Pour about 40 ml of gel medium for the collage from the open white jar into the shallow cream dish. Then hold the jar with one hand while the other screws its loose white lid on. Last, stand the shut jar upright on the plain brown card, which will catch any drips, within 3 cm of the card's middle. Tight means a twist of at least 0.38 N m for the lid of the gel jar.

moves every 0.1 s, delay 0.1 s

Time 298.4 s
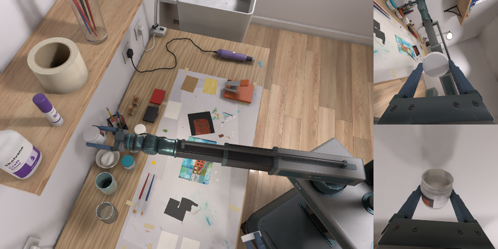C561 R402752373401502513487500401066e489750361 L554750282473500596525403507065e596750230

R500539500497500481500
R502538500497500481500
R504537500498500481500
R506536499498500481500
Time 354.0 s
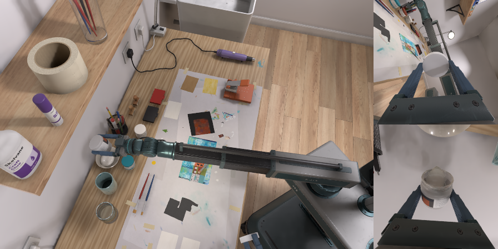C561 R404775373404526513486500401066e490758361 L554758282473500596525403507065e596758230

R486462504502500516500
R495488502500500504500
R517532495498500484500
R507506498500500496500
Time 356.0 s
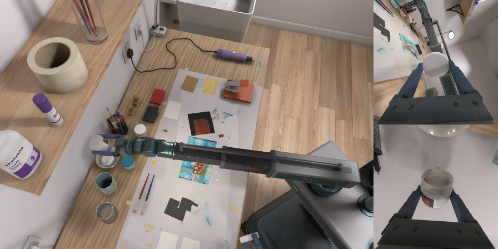C561 R404775373404526513486500401066e490758361 L554758282473500596525403507065e596758230

R486462504502500516500
R495488502500500504500
R517532496498500484500
R507506498500500496500
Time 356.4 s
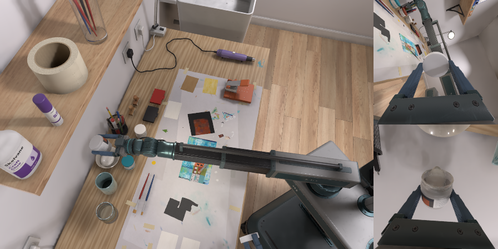C561 R404775373404526513486500401066e490758361 L554758282473500596525403507065e596758230

R485460505503500517500
R488476504501500510500
R506517498498500491500
R512525496498500487500
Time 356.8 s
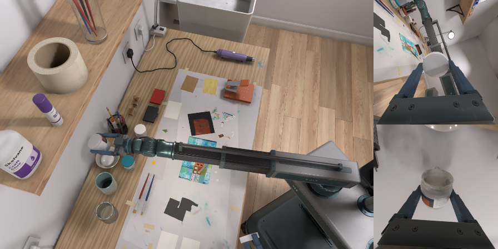C561 R402772374403521514486500401066e488758362 L554758282473500596525403507065e596758230

R507511498
hold
hold
hold
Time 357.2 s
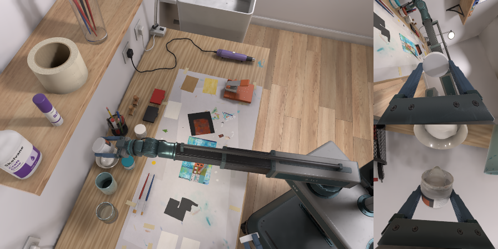C561 R403775373404526513486500401066e489758361 L554758282473500596525403507065e596758230

hold
hold
hold
R492474502502500511500
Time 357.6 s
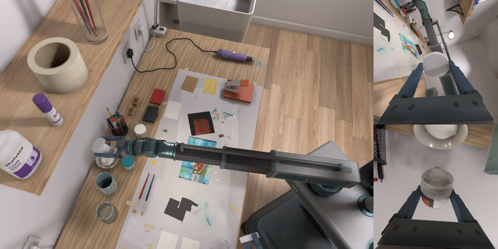C561 R403775373404526513486500401066e489758361 L554758282473500596525403507065e596758230

R488460504503500518500
R504498499500500500500
R522538494497500481500
R508509497499500495500
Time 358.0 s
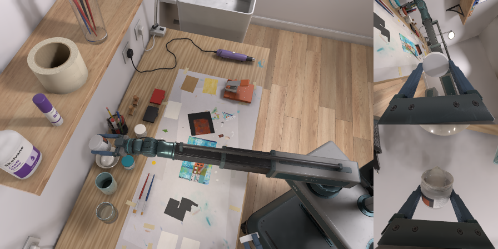C561 R404775373404526513486500401066e490758361 L554758282473500596525403507065e596758230

R486463504502500516500
R495488502501500504500
R517532496498500484500
R508506498499500496500
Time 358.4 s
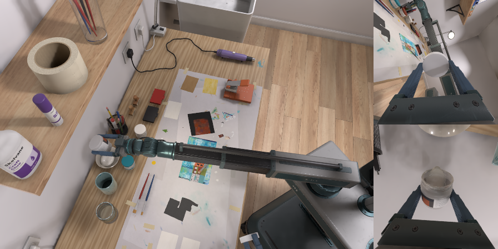C561 R404775373404526513486500401066e490758361 L554758282473500596525403507065e596758230

R486462504502500516500
R495488502501500504500
R517532495498500484500
R508506498499500496500
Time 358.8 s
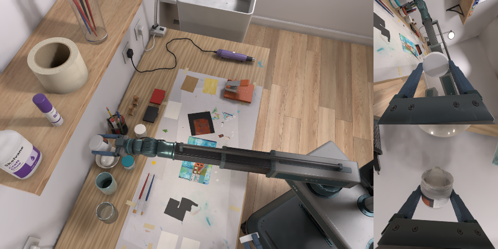C561 R404775373404526513486500401066e490758361 L554758282473500596525403507065e596758230

R486462504502500516500
R495488502501500504500
R516532495498500484500
R507506498499500496500
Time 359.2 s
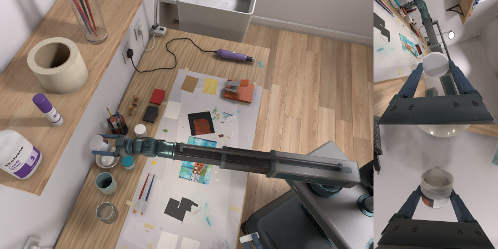C561 R404775373404526513486500401066e490758361 L554758282473500596525403507065e596758230

R486462504502500516500
R495488502501500504500
R517532495498500484500
R507506498499500496500
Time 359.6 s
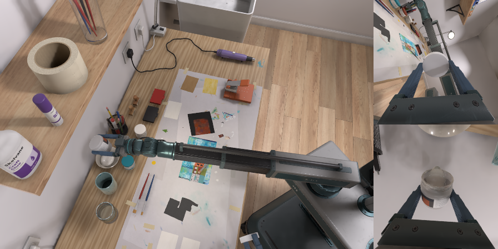C561 R404775373404526513486500401066e490758361 L554758282473500596525403507065e596758230

R486462504502500516500
R495488502501500504500
R517532495498500484500
R507506498499500496500
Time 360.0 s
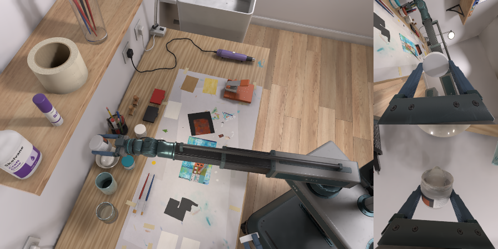C561 R404775373404526513486500401066e490758361 L554758282473500596525403507065e596758230

R486462504502500516500
R495488502501500504500
R517532495498500484500
R507506498499500496500
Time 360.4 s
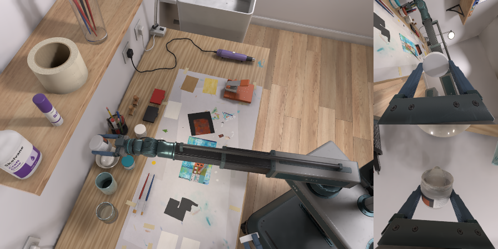C561 R404775373404526514486500401066e490758361 L554758282473500596525403507065e596758230

R486462505502500516500
R495488502501500504500
R517532495498500484500
R507506498500500496500
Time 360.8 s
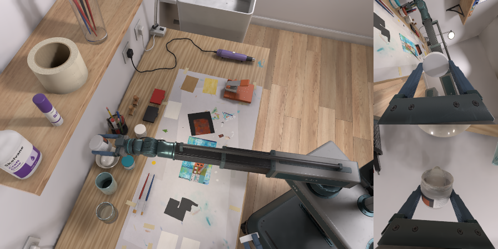C561 R404775373404526514486500401066e490758361 L554758282473500596525403507065e596758230

R486462504502500516500
R495488502500500504500
R517532495498500484500
R507506498500500496500
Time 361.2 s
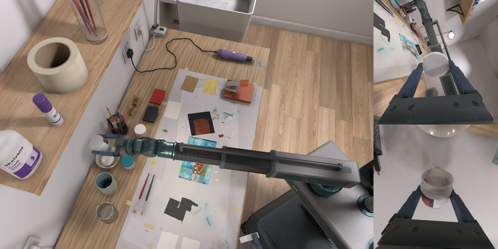C561 R404775373404526513486500401066e490758361 L554758282473500596525403507065e596758230

R486462504502500516500
R495488502500500505500
R517532495498500484500
R507506498500500496500
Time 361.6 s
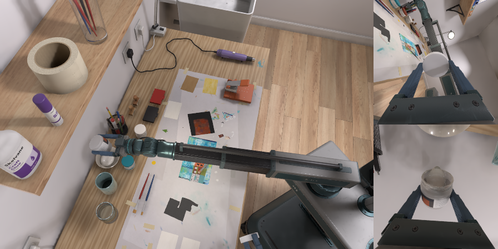C561 R404775373404526513486500401066e490758361 L554758282473500596525403507065e596758230

R486462504502500516500
R495488502500500504500
R517532495498500484500
R507506498500500496500
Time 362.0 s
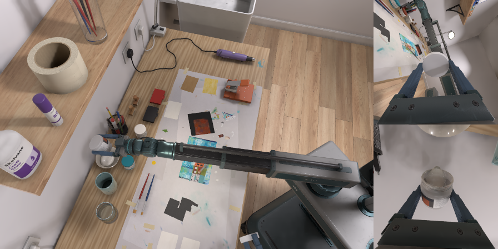C561 R404775373404526513486500401066e490758361 L554758282473500596525403507065e596758230

R486462504502500516500
R495488502500500504500
R516532496498500484500
R507506498500500496500
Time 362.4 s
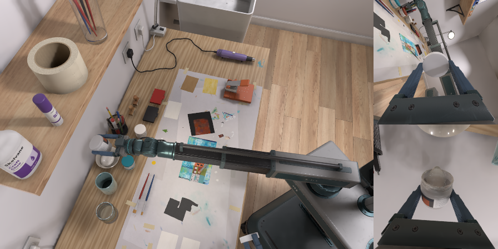C561 R404775373404526514486500401066e490758361 L554758282473500596525403507065e596758230

R486462504502500516500
R495488501500500504500
R517532495498500484500
R507506498500500496500
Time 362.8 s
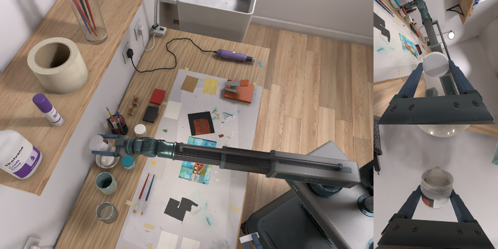C561 R404775373404526514486500401066e490758361 L554758282473500596525403507065e596758230

R486462505502500516500
R495488502500500504500
R517532495498500484500
R507506498500500496500
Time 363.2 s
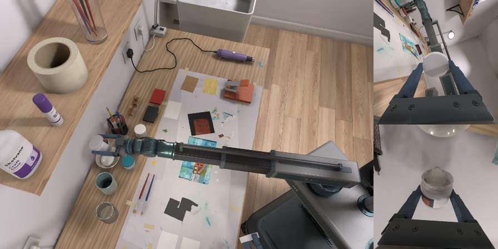C561 R404775373404526513486500401066e490758361 L554758282473500596525403507065e596758230

R485460505502500517500
R488476504501500510500
R506516498499500491500
R512525496499500487500
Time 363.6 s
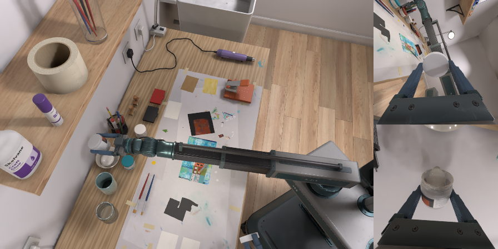C561 R402772374403521514486500401066e488758362 L554758282473500596525403507065e596758230

hold
hold
R501498500
hold
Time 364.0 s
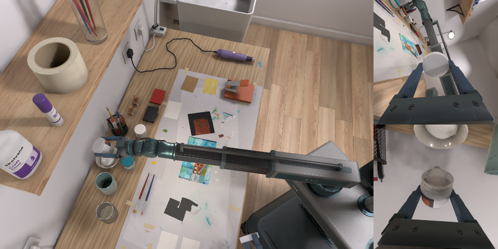C561 R403775373404526514486500401066e489758361 L554758282473500596525403507065e596758230

hold
hold
hold
R493474502501500511500
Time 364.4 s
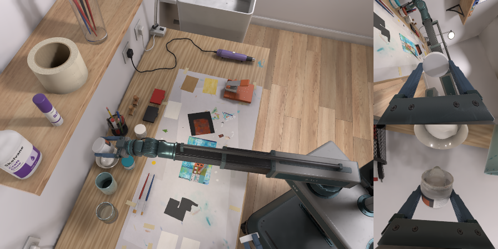C561 R403775373404526514486500401066e489758361 L554758282473500596525403507065e596758230

R488460504502500518500
R504498499500500500500
R521539494497500481500
R508509497499500495500
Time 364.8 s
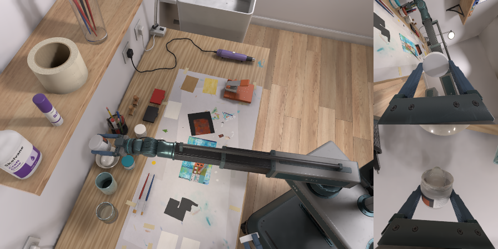C561 R404775373404526514486500401066e490758361 L554758282473500596525403507065e596758230

R486463504502500516500
R496488502501500505500
R517532496498500484500
R507506498500500496500
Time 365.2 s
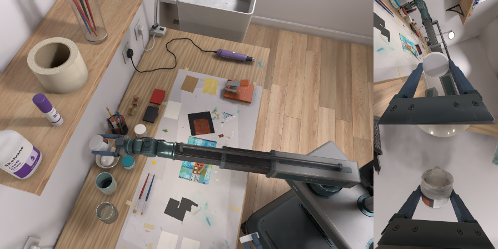C561 R404775373404526514486500401066e490758361 L554758282473500596525403507065e596758230

R486462504502500516500
R495488501501500504500
R517532495498500484500
R507506498499500496500
